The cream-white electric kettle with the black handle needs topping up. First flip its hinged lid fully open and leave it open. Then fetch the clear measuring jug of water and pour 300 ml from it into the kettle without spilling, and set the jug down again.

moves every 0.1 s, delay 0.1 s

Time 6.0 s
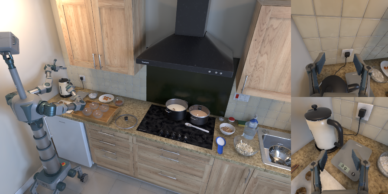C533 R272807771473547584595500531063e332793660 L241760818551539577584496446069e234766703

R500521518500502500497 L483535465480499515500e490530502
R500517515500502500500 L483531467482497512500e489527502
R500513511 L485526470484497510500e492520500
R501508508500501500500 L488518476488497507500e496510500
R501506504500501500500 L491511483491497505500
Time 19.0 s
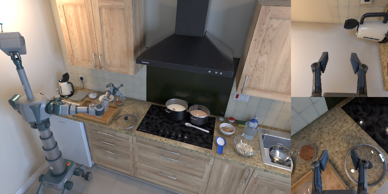C533 R440797703552579533554500416058e395771608 L259786714472478593493597521057e211843643

B483474509
B481471510
B479468511
B478466512
B476463513
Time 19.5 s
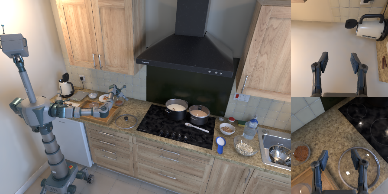C533 R447797697551579535557500418059e405771602 L266786701469478592493597521057e219843631

B475460514
B474458515
B472456515
B470454516
B469451517
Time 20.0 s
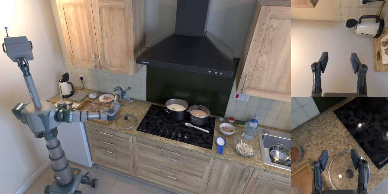C533 R460797688549579538561500421059e423771591 L279786683464478590491597520057e236843611

B468449518
B467448518
B466446519
B465444520
B464443520
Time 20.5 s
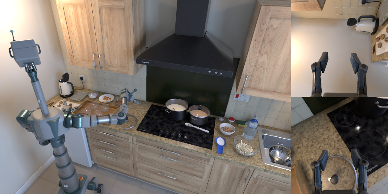C533 R479797677546579541567500426058e451771577 L299785658457478587490597520057e263843581

B462440520
B462439521
B462438522
B461438522
B460437522
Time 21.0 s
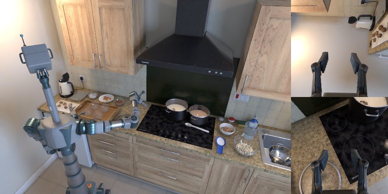C533 R500797667542579545573500431058e480771565 L322785634450478584488597519057e292843554

B460436522
B459435522
B459435522
B459434523
R500498499 B460435523
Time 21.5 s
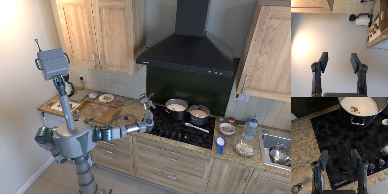C533 R523797658538579548578500438058e511771554 L348785610443478579487597518057e324843528

B459434523
B459434523
B459434523
B459436522
B459435522
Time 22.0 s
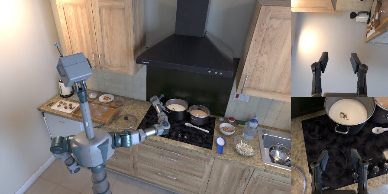C533 R544797652535579551583500444059e537771549 L373785590437478575485597517057e353843509

B460436522
B461438522
B461439522
B462439522
B463440521
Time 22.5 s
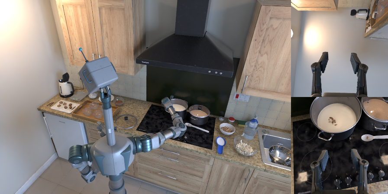C533 R569797647530579554587500452059e575771543 L404786570431478569484597515057e395843485

B463441520
B464443519
B466446519
B467447519
B468449518
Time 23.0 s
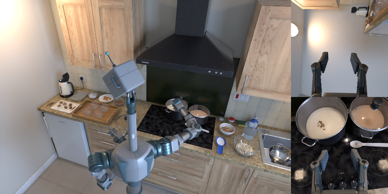C533 R590797644526579556591500458059e603771541 L432785556426478563483597514057e428843471

B469451517
B470454516
B471455516
B473458515
B475460514
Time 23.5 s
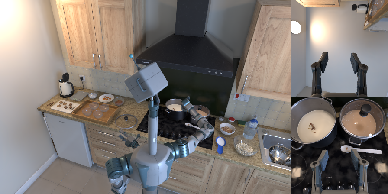C533 R607797643522579557593500464059e627771541 L454786545422478559482597513057e456843460

B477463512
B478465512
B479468511
B481471510
B483474509
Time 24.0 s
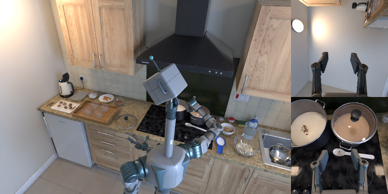C533 R619797643520579558595500467059e641771541 L470785539420478556481597512057e474843454

B485476509
B487479508
B489482506
B490485505
B492488504
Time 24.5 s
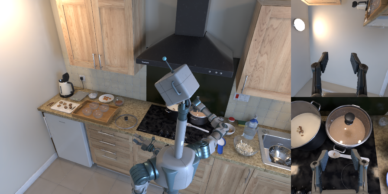C533 R628797643518579559595500470059e654771543 L482786535418478553481597512057e490843450

B494492503
B497495502
hold
hold
hold
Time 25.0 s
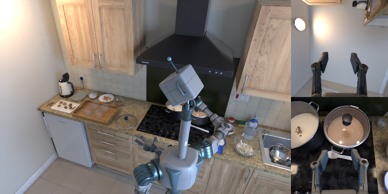C533 R629797643518579559596500471059e656771543 L484786534418478553481597512057e492843449

hold
hold
hold
hold
hold
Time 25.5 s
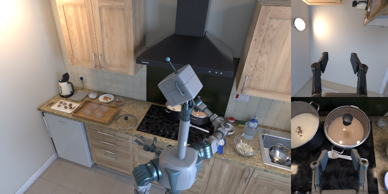C533 R629797643518579559596500471058e656771543 L484786534418478553481597512057e493843449

hold
hold
B499499500
B496494501
B491486503
B485478506
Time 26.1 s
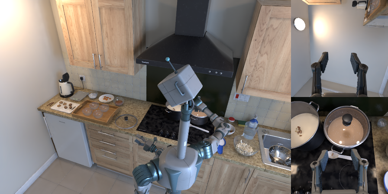C533 R630796643518579559596500471059e659771543 L485786533418478552481598512057e496843449

B479470508
B475462509
B471456510
B468452511
B464448512
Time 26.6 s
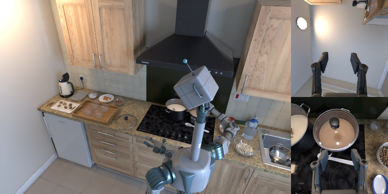C533 R649797642516579560597500474058e681771543 L508786528416478550481598511057e521843444

B462445513
B461443514
B461442514
B462443514
B463445513
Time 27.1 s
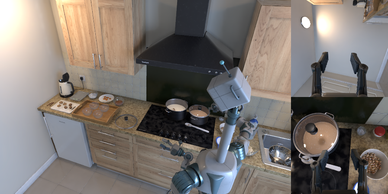C533 R673797642513579560598500479058e706771544 L538785521414478546480597510057e550843438

B465447512
B468452511
B471458510
B475463509
B480470507
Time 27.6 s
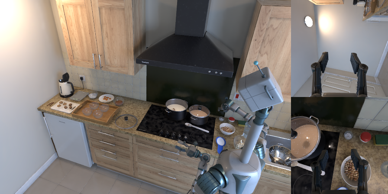C533 R698797643510579561599500483059e737771547 L568785516412478542479597509057e587843433

B486479505
B490487503
hold
hold
hold
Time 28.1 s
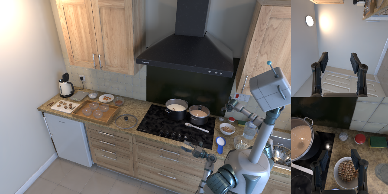C533 R703797644509579561599500484059e744771548 L575785515411478541480597509057e594843432

hold
hold
hold
hold
hold
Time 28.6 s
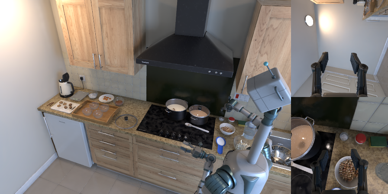C533 R703797643510579561599500484058e744771548 L575785515411478541480597509057e595843433

hold
hold
R506497495499502501500
R515498493497504502500
R526499491495507503500
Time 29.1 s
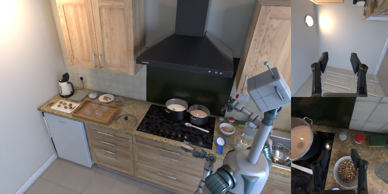C533 R706797643510580559598501482058e746770547 L574786515411478541480597509057e595843432

R534500489493510503500
R542500486492512504500
R546499485491513505500
R549499484490514505500
R549501483490514505500
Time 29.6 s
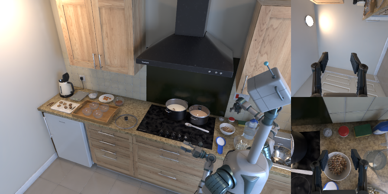C533 R725797637514588546593505463058e752767543 L575786515411478541480597509057e595843432

R548502484491513505500
R548502484491513505503
R548502484490514505500
R548503484490514505500
R548505484490514505500
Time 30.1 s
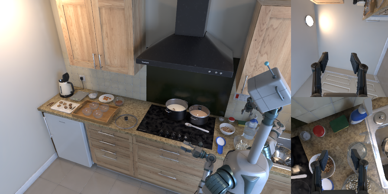C533 R752800629514596526580505440059e758763538 L575786515411478541480597509057e595843432

R546507485491513505503
R540509487492511504500
R532511489494509502500
R520512492496506501500
R510510495498503500500
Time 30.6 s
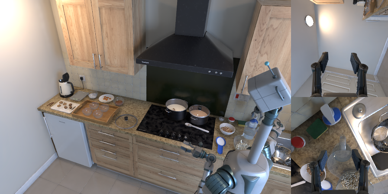C533 R774806622509599509565501424063e756763539 L575786515411478541480597509057e595843432

R504505497
hold
hold
R499498497500501500500
hold
R499498498500500500500
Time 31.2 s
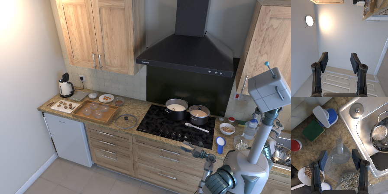C533 R775808622509599508564500423063e756764539 L575786515411478541480597509057e595843432

hold
hold
R500504498500500500497
R501511498500500500491
R501518500
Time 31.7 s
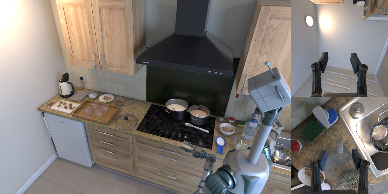C533 R775809622509599507564500423061e755764540 L575786515411478541480597509057e595843432

R502523500501500500495
R501524500
R502522500
R501517499
R500512498
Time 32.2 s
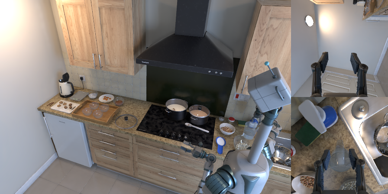C533 R776821624509599508564500423049e754768541 L575786515411478541480597509057e595843432

R499505498
R499500498500501499497
hold
R499497497500500500460
R499497497500500500460
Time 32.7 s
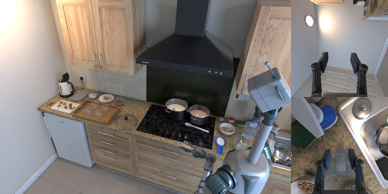C533 R777825624510599507563500422043e753769541 L575786515411478541480597509057e595843432

R499498497500500500462
hold
hold
hold
R498498498500497500500
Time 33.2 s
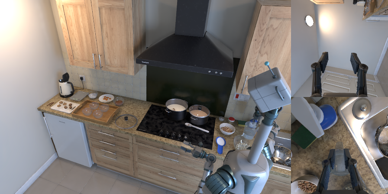C533 R777825624509599507563500422022e753769542 L575786515411478541480597509057e595843432

R496498500500494500500
R494498502501490500500
R492498504501487500500
R490498505500484500500
R488497505500482500500
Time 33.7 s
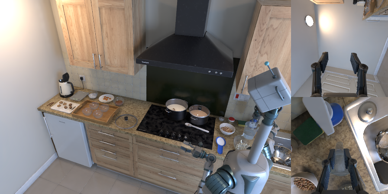C533 R775825626508599509573500432022e751770543 L575786515411478541480597509057e595843432

R487497505501482500500
R488497504501482500500
R487497503500482500500
R487497502500482500500
R486497501500481500500
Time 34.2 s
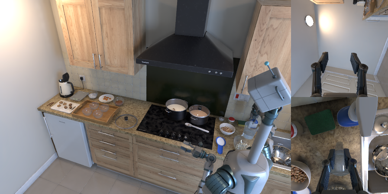C533 R768825630505599511593500463022e747770546 L575786515411478541480597509057e595843432

R486497499501481500500
R486497498501482500500
R487497498500482500500
R485497497500481500500
R485497497500482500500
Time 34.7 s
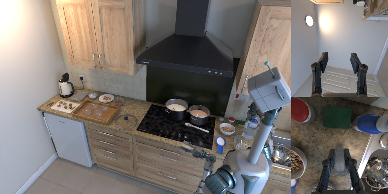C533 R761825632501599512600500497021e747771545 L575785515411478541480597509057e595843432

R486497495500482500500
R486498494500481500500
R487497494500481500500
R488498493500482500500
R489498493500484500500
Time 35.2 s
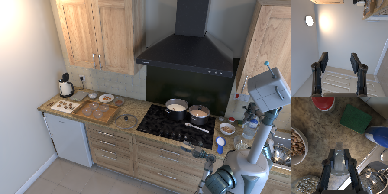C533 R754825631497599511595499531021e749771544 L575786515411478541480597509057e595843432

R490498493500487501500
R492498494500490501500
R495498495500493500526
hold
hold
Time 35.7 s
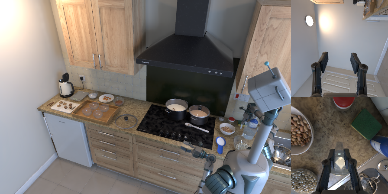C533 R750825629495599510588499548023e751771543 L575786515411478541480597509057e595843432

R499497498500500501500
R499496498
R500490497
R500481496
R499470497502502499500
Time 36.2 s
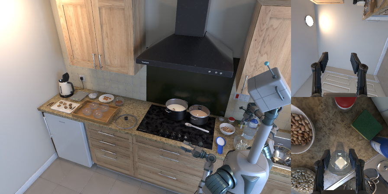C533 R750824629494599510587500549048e751770543 L575786515411478541480597509057e595843432

R497464500503505499500
R494466504506510498500
R490474508508514498500
R489481510509516498500
R489485509509516498500
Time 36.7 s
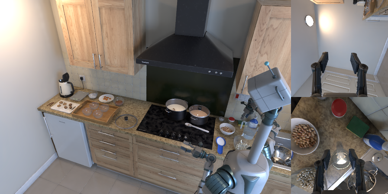C533 R748808631499598519593494536048e753766542 L575786515411478541480597509057e595843432

R490488507509515497500
R490490505509516497500
R491492504509516498500
R491494502509516498500
R492495501509516497500
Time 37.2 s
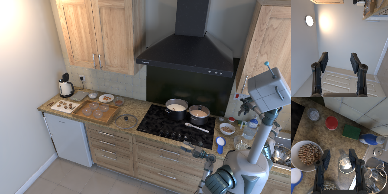C533 R742803636512594533599486506048e754766541 L575786515411478541480597509057e595843432

R492496500510516497500
R493497498509515497500
R494498497509516498500
R494499496509516498500
R494500495509516497500
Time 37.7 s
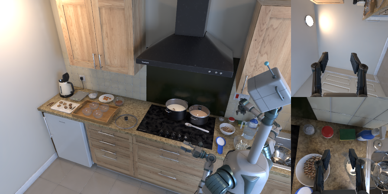C533 R738802636529585543594482471048e754767540 L575786515411478541480597509057e595843432

R494501493509516497500
R495501492509516497500
R496502491509516497500
R496503490509515498500
R496505488509516498500
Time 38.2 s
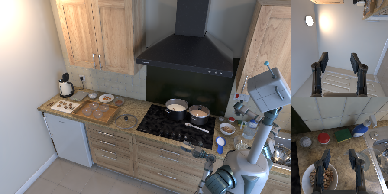C533 R736804633547575546580485442048e753770541 L575786515411478541480597509057e595843432

R497505486509516497500
R497506485508516497500
R497506485508516497500
R498506485508515498500
R499506486507512498500
